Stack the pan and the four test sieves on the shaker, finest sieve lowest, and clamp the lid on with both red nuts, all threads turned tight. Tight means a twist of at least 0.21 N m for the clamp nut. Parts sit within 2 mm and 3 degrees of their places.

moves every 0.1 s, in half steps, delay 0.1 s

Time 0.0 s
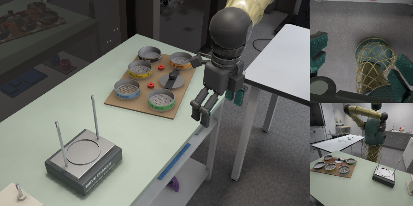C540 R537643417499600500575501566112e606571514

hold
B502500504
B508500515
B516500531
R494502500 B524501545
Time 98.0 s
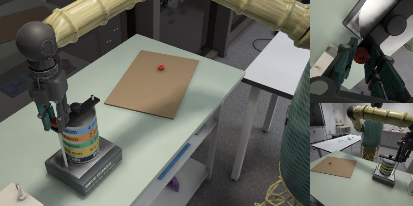C540 R434653417500600499597500476024e520584500

R500500503503606500500e512464483
R501500504501606501500
R501500504501606501500
R501500504503604500500
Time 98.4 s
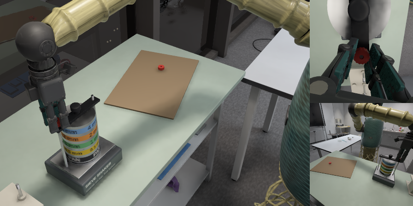C540 R434653417500600499550499413024e522577497

R500500503501606499500
R500500503503608500500
R501500504503610500500e516458468
R501500504503610500500
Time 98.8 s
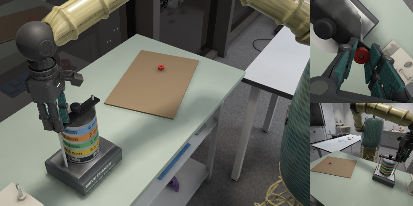C540 R434653417500600499473499404024e524571492

R500500503503610500500
R500500503503612500500
R500500503503612500500
R500500503503610500500
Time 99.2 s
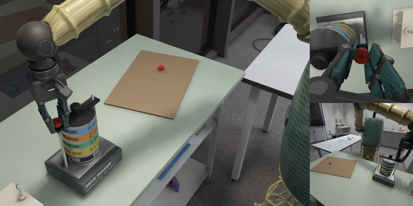C540 R434653417500600499410499456024e528563485

R499500504503610500500
R499500504503612500500e519464445
R499500504503604500500
R499500504503566500500
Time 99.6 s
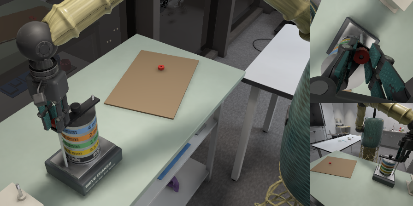C540 R434653417500600499407500537024e531556476

hold
hold
hold
R500500500500500500500
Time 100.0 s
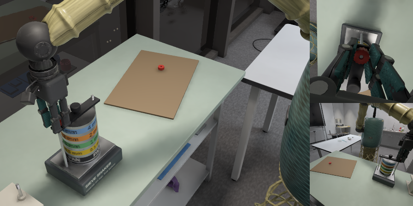C540 R434653417500600499422501562024e532553472

hold
hold
hold
R500500500500500500500
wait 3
R501500501500452500511e484526544
R500500503500406500500
R497502506500390500500
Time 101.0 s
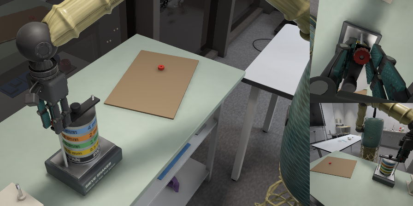C540 R434653417500600500409500542035e531555475

R500500500500388500500
R501500496500390500500
R501500499500388500500
R500500503499390499500
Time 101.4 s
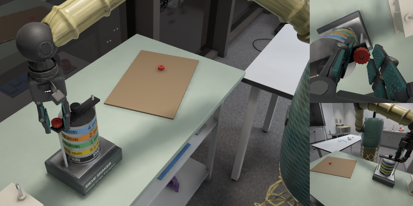C540 R434653417500600500408500461035e527564486

R500500500499390499500
R501500499500396500500
R501500499500404500500e494516511
R500500500499406499500
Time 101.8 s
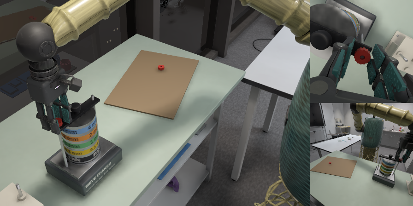C540 R434653417500600500465500406035e524572493

R500500497499400499500
R500502500500396500500
R500500500500394500500
R501500499499394499500e491526514
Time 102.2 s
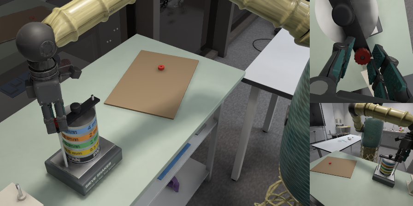C540 R434653418500600500539500408035e522577496

R500500497499394499500
R500500500500394500500
R500500500500394500500
R500500500499396499500
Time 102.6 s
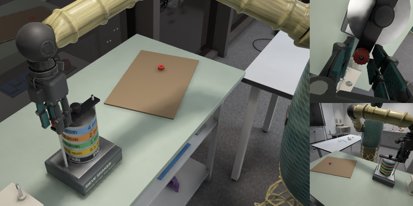C540 R434653417500600500593500464035e520583499

R501500499499396499500
R501500499500394500500
R501500499500394500500
R500500500500396500500
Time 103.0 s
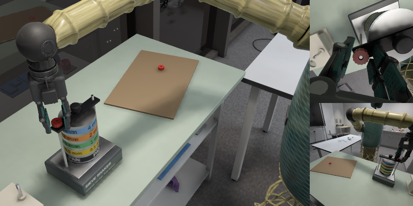C540 R434653417500600500591500541035e519589502

R500500500500394500500
R500500500499394499500
R501500499499396499500
R500500500500398500500
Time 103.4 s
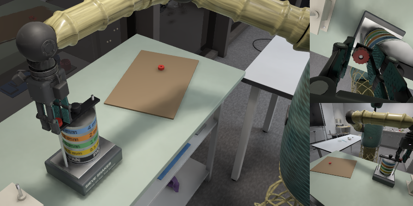C540 R434653417500600500534500594035e518594503

R499498499500400500500
R501500499500400500500
R500500500500422500500
R500500500500462500500
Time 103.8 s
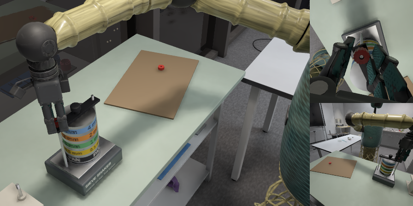C540 R434653417500600500462500592035e517598504

hold
hold
R500500500500502500486
hold
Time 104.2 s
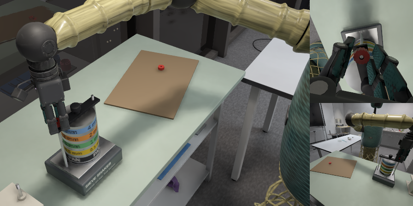C540 R434653417500600500453500588035e517599504

hold
hold
hold
R500500500500500500495
hold
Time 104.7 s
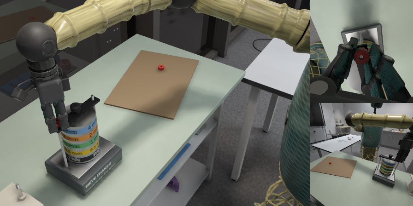C540 R434653417500600500454500589025e517599504

hold
R500500500500544500500e506470494
R500500500500588500500
R500500500501604501500
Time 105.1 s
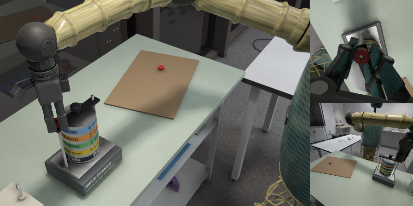C540 R434653417500600500474500597024e517597503

R500500500503606500500
R500500500501606499500
R500500500501606501500
R501500501501606501500
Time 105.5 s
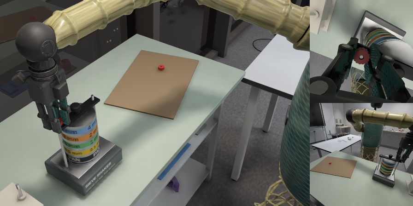C540 R434653417500600500551500586024e518592502

R501500501501604501500
R501500501501606499500
R501500501501606499500
R501500501503606500500
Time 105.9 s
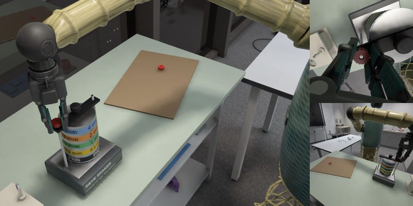C540 R434653417500600499597500523024e520586501

R501500501503606500500e510466485
R500500503501604501500
R500500503501604501500
R500500503503606500500
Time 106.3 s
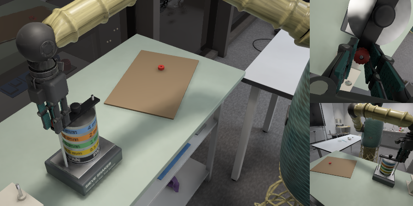C540 R434653417500600500585500447024e521580498

R500500503501606499500
R500500503501606501500
R500500503501608501500e513460473
R500500503503610500500
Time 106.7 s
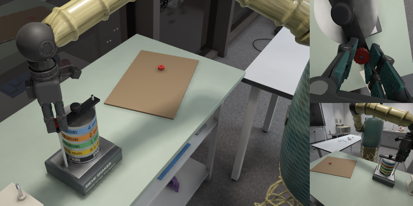C540 R434653417500600499521499402024e523574494

R500500503503612500500
R500500503503612500500
R500500503503610500500
R500500503503610500500e518460458
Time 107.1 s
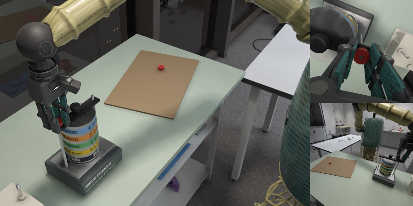C540 R434653417500600499441499419024e526566488

R500500503503612500500
R500500503503612500500
R499500504503610500500
R499500504503610500500
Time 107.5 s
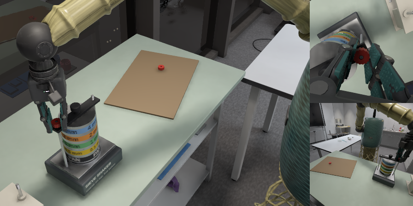C540 R434653417500600499401500490024e530558480

R499500504503612500500
R499500504503598500500e519472445
R499500504503554500500
R499500504503518500500
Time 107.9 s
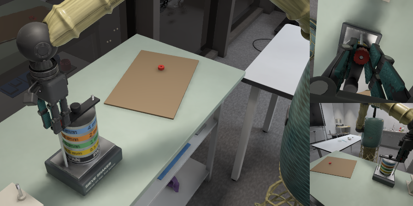C540 R434653417500600499420501560024e533552470

hold
hold
R500500500500500500500
hold
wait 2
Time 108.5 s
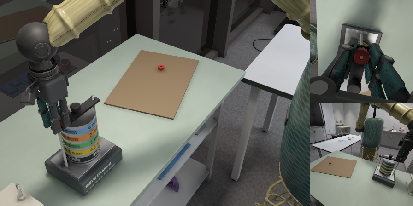C540 R434653417500600499422501563024e534552468

R500500500500500500500
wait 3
R501500501500452500512e479532559
R500500503500408500500e468554596
R497500506500392500500
R499500501500390500500
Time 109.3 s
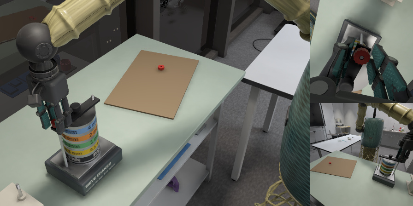C540 R434653417500600500406500534036e530557478

R503500494500390500500
R501500499499388499500
R500500503499388499500
R500502500499390499500
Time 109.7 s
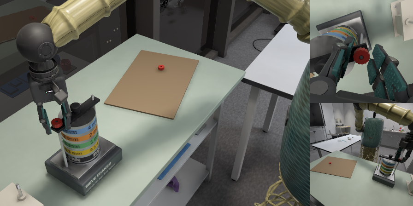C540 R434653417500600500412500453036e526565488

R501500496500396500500
R500500497500404500500e494516511
R500500500499404499500
R500500500499400499500
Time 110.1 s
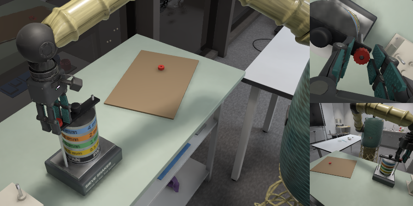C540 R434654417500600500471500404036e524572493

R500500500500396500500
R500500500500396500500e493526515
R501500499499396499500
R501500499499394499500
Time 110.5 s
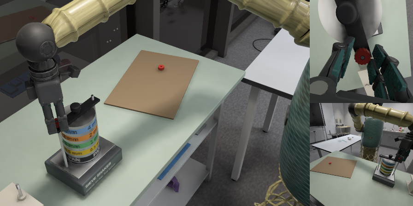C540 R434654418500600500546500411036e522578497

R500500500500394500500
R500500500500394500500
R501500499499394499500
R501500499499394499500
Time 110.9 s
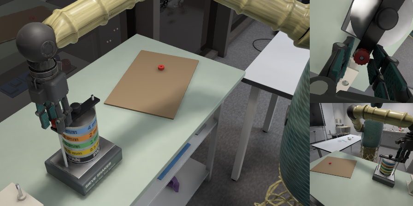C540 R434653417500600500596500471036e520585500

R500500500500396500500
R500500500500396500500
R501500499500396500500
R501502499500394500500e496516504
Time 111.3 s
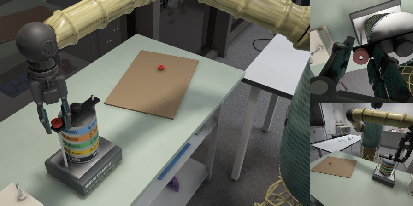C540 R434653417500600500588500548036e519591502

R500500500499394499500
R500498500499396499500
R500500500500398500500
R500500500500400500500
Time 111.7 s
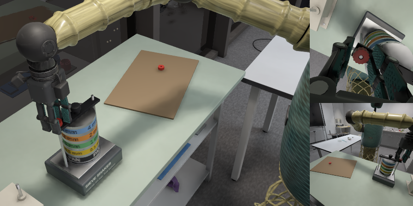C540 R434653417500600500527500596036e518595503

R500500497500400500500
R501500499500418500500e493526501
R500500500500458500500
hold
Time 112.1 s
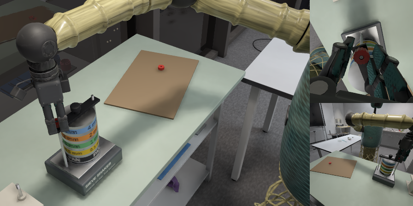C540 R434653417500600500458500591036e517600504

hold
R501500499500502500485
hold
R500500500500500500500
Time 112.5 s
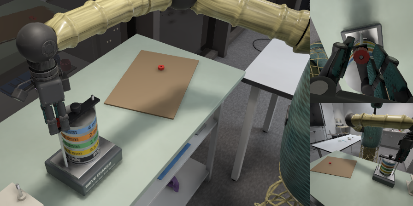C540 R434654417500600500454500589035e516600504

hold
hold
R500498500500500500495
hold
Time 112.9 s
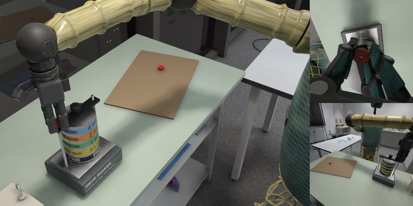C540 R434654417500600500454500589024e516600504

hold
R500500500500542500500e503478494
R500500500500584500500
R500500500501600501500
R500500500501602501500
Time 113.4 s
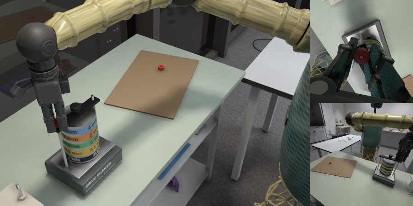C540 R434654417500600500482500598024e517597504

R500500500501602499500
R500500500501604499500
R500500500501606501500
R501500501501606501500
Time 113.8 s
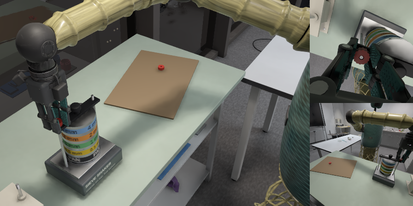C540 R434654417500600500556500583024e518593502

R501500501500606500500
R501500501501606499500
R501500501501606499500
R501500501503606500500
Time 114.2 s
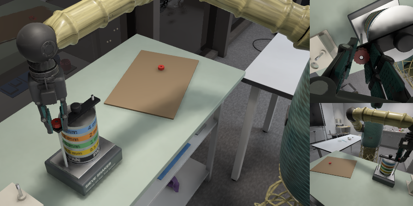C540 R434654417500600500598500518024e519588501

R501500501503604500500
R501500501501606501500
R501500501501606501500
R500500503500606500500
